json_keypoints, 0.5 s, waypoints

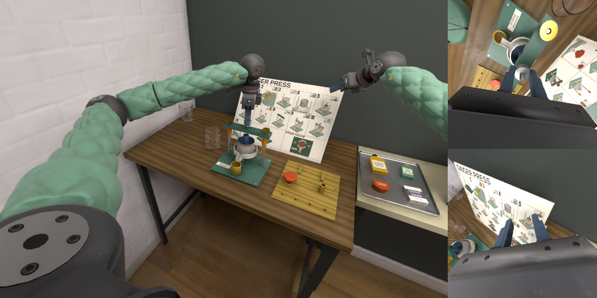R 1059 249 319, 47 65 -60, 81 -58 1, 39. L 764 481 215, -1 0 -100, 87 50 0, 29. Base. Head 41 35. Camera 133 64 610, 61 53 -58, 65 -76 0
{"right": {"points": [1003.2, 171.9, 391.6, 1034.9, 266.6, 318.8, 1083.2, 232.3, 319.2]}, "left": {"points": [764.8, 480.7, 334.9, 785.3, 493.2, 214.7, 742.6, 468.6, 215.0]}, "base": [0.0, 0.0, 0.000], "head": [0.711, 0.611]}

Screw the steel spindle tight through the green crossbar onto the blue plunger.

{"right": {"points": [1003.2, 172.0, 391.6, 1035.0, 266.7, 318.9, 1083.2, 232.3, 319.3]}, "left": {"points": [763.9, 480.5, 326.0, 782.0, 491.5, 205.9, 744.5, 469.9, 206.1]}, "base": [-0.1, 0.0, 0.000]}
